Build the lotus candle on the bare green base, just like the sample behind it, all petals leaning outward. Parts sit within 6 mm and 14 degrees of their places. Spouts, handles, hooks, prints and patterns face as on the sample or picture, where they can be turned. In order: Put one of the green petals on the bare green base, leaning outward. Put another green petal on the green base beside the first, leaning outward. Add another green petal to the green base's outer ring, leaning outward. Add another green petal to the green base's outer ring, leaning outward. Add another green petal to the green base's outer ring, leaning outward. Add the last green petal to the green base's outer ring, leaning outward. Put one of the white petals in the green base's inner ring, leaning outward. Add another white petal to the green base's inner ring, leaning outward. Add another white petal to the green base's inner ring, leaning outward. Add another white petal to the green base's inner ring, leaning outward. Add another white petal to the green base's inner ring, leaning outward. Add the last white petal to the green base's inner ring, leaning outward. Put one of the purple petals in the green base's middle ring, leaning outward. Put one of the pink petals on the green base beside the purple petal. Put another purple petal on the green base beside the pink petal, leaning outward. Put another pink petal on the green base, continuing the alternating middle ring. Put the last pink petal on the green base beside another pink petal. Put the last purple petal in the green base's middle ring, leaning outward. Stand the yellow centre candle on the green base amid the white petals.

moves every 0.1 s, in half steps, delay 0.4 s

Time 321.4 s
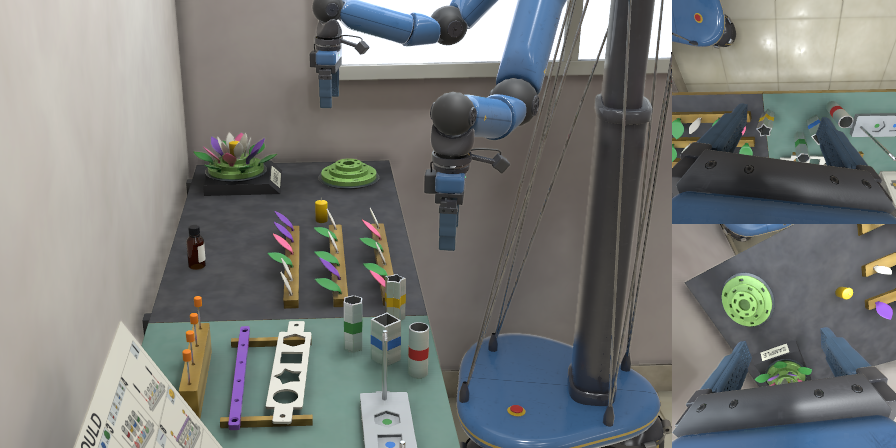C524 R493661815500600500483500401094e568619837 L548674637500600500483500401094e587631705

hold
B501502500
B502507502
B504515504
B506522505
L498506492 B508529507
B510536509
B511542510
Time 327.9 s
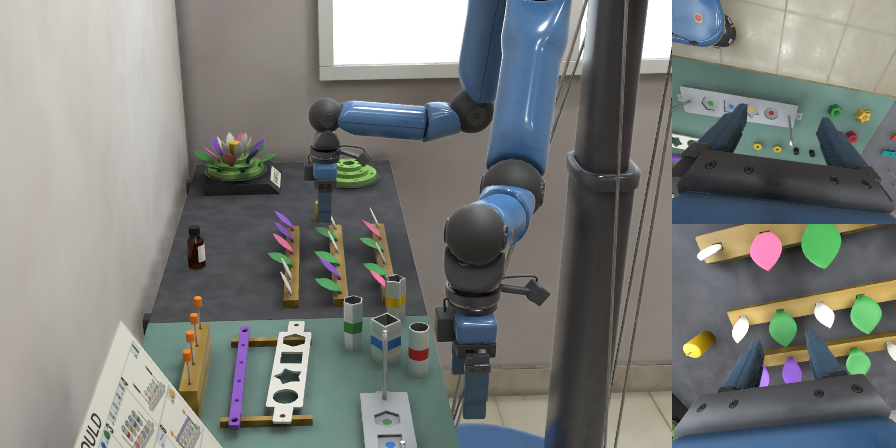C524 R490704732497600500503500400057e571645740 L540674511500600500502500400094e565631585

R500510500
hold
hold
R500500500498500501494
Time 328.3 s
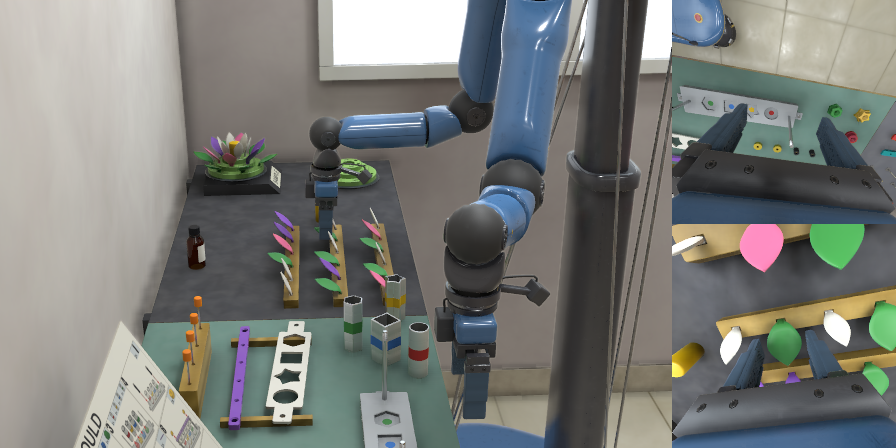C524 R490714732497600500503500400057e571645740 L540674511500600500502500400094e565631585

hold
R501500502500500500500
hold
hold
R500500500500500500494
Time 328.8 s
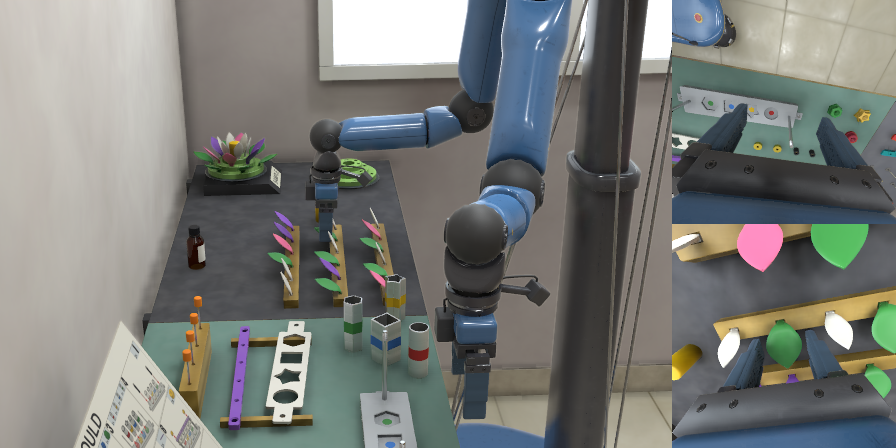C524 R490715732497600500503500400057e571645740 L540674511500600500502500400094e565631585

hold
R500500500
hold
hold
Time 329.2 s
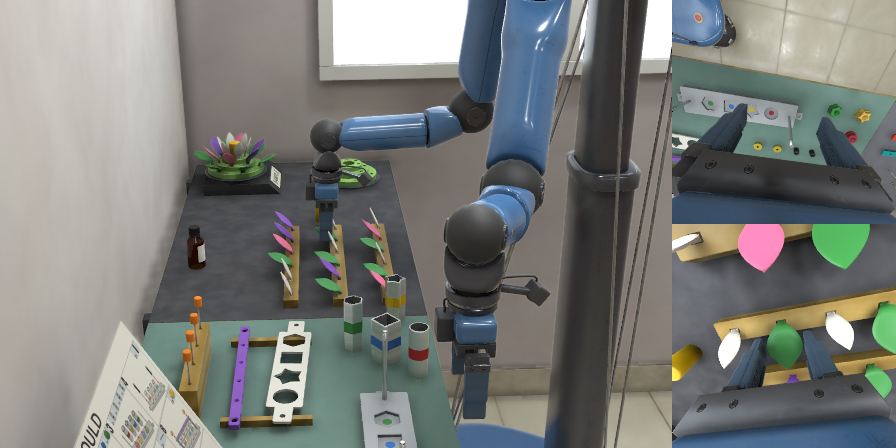C524 R490715732497600500503500400051e571645740 L540674511500600500502500400094e565631585

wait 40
R500500500500500500494
hold
hold
hold
R500500500500500500504
hold
hold
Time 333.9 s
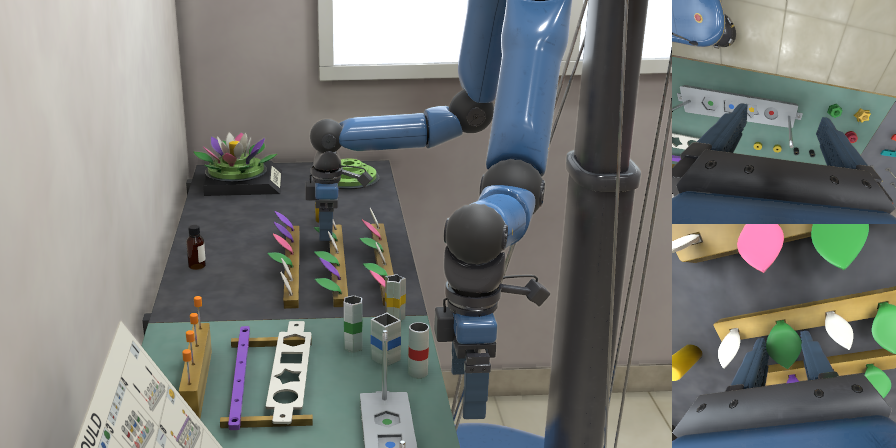C524 R490715732497600500503500400045e571645740 L540674511500600500502500400094e565631585

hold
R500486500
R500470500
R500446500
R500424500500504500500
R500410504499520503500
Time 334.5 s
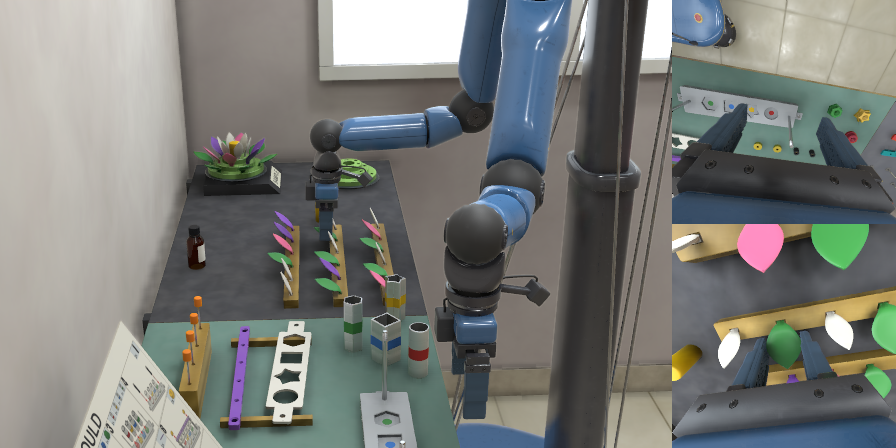C524 R490715732497600500503500400043e571645740 L540674511500600500502500400094e565631585

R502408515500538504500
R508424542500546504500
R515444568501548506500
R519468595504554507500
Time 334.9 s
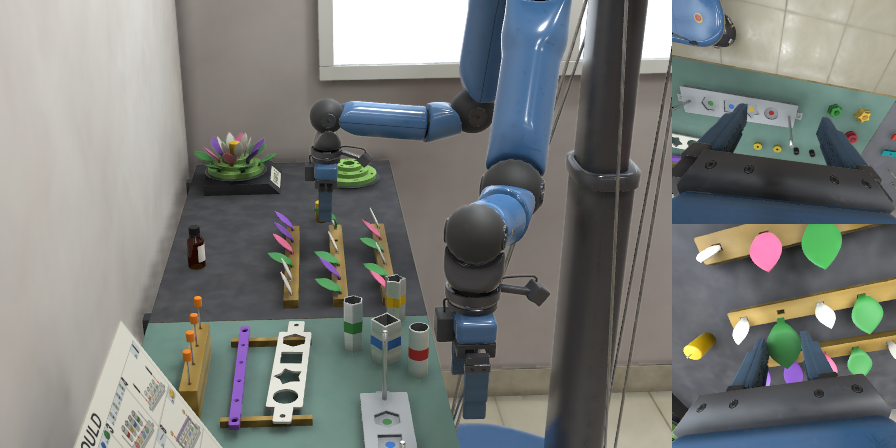C524 R490701732496600500500500400044e572645740 L540674511500600500502500400094e565631585

R523486614506558506500
R526496619506558506500
R525500620506558506500
R526500622506560506500
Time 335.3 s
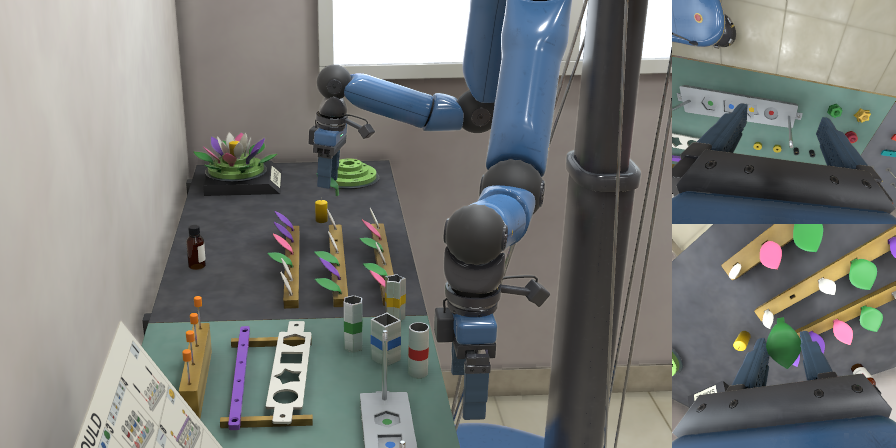C524 R492686743491600502466499406043e574646741 L540674511500600500502500400094e565631585

R528500621508560505500
R528500621509558504500
R528500621511558503500
R528500621511560503500
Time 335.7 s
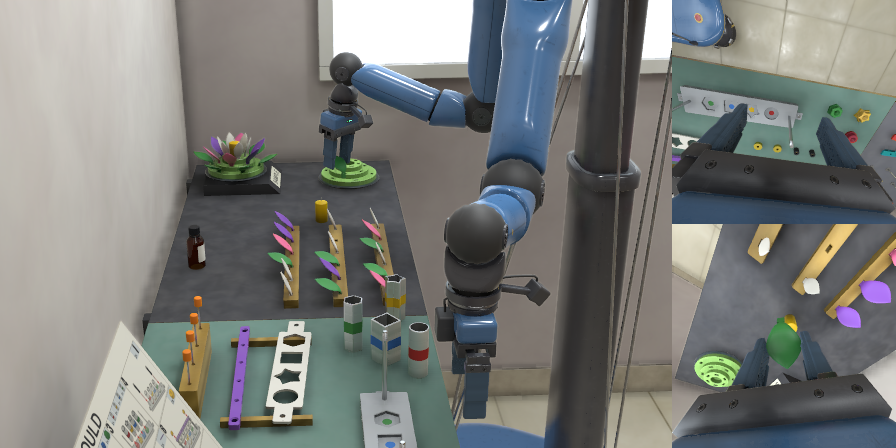C524 R498685769490599510428499430043e578646741 L540674511500600500502500400094e565631585

R529500623510560501500
R529500623510558501500
R529498620509558499500
R529498620509558499500
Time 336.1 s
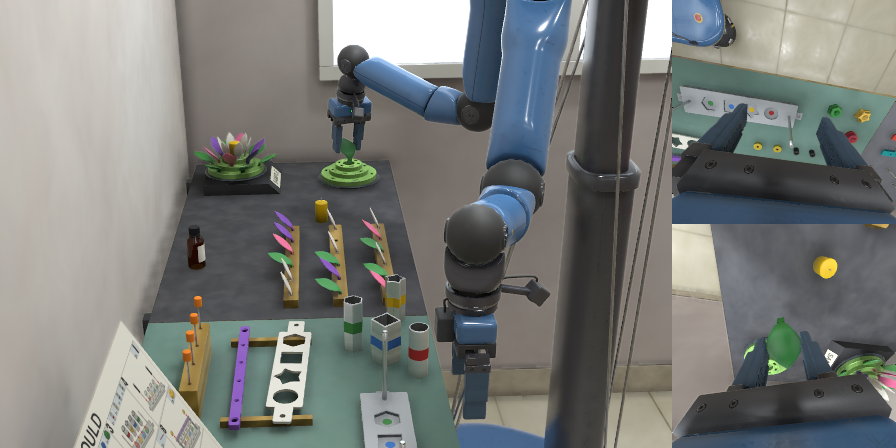C524 R504685796493598520405500468043e575646743 L540674511500600500502500400094e565631585

R529500620511560498500
R531506619510560497500
R530512613507556496500
R525532592507550496500
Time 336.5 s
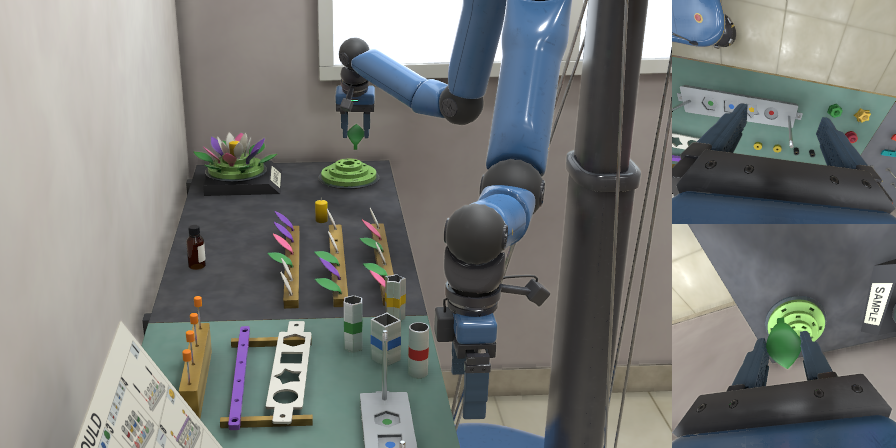C524 R510685822503596526401500513043e567644751 L540674511500600500502500400094e565631585

R519552568507544496500
R510568536505530497500
R503572512504516500500
R500558500503506501500
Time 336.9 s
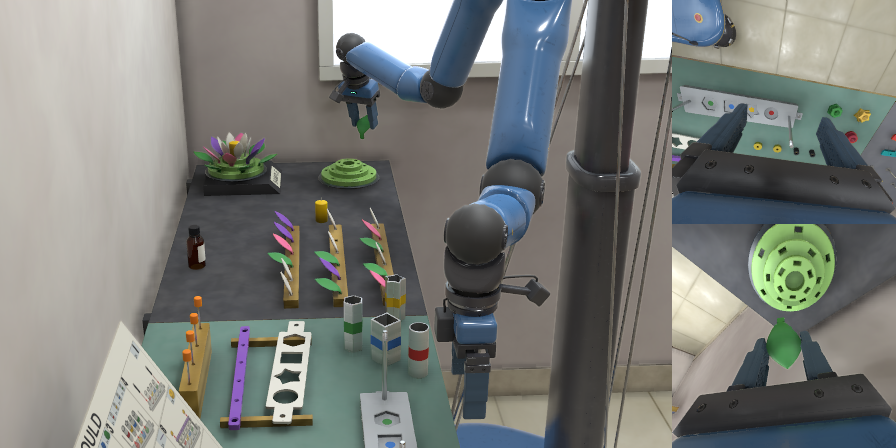C524 R517687847518595527416500554043e557639767 L540674511500600500502500400094e565631585

R499538498
R499518498
R499506498
hold
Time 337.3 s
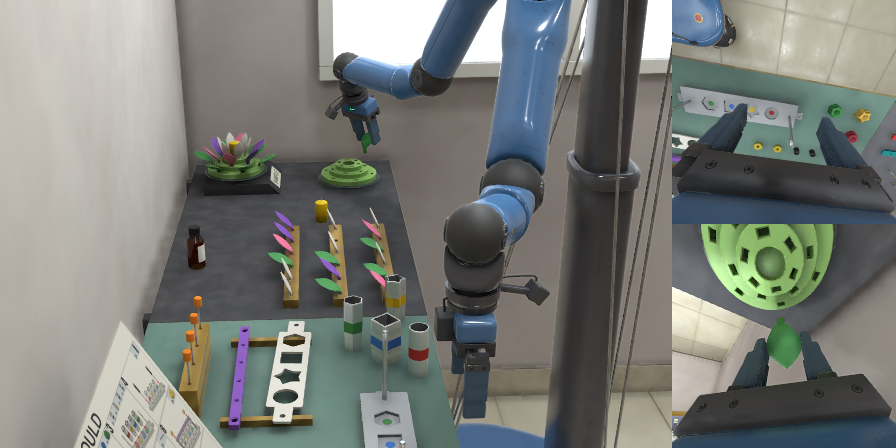C524 R519701854525593526428500570043e553634775 L540674511500600500502500400094e565631585

hold
R499504503497500499500
R498510504496500500500
R498512504
